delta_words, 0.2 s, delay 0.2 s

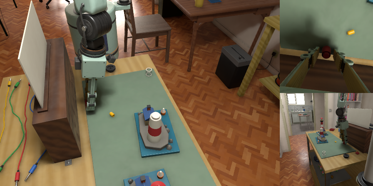R -214 644 626, -20 98 -5, 27 0 -96, 55. Camera 696, 0 69 72, 100 0 0

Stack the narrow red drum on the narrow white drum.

R up 1 tipaway 0 close 24
